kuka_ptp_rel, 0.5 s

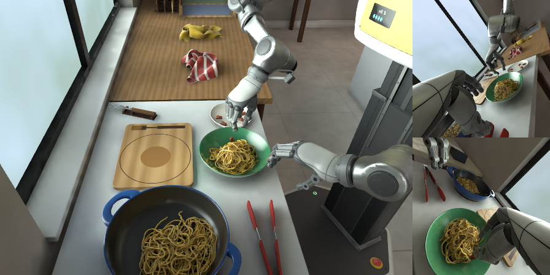R joints 25 57 -80 135 -4 -72 81, 413 -170 117, 0 0 -100, 97 24 0, 12, tips 15 31 134, 17 71 135, 7 47 79, -11 43 71. L joints 12 55 -58 132 28 -25 9, 417 83 157, 18 -39 -90, -38 82 -43, 69, tips 12 -8 134, 25 -94 135, 6 -94 135, -12 -94 131. Torso joints 814. Base. Camera 816 467 705, -31 -69 -65, -92 40 2

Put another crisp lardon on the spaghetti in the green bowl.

R: PTP_REL {A1 -10.72, A2 17.79, A3 0.54, A4 -0.45, A5 -11.00, A6 22.92, A7 0.88}
R: GRIP(12.3)
L: PTP_REL {A1 0.12, A2 -0.01, A3 -0.10, A4 -0.27, A5 0.18, A6 0.22, A7 -0.09}
SET_torso({t1 0.9})
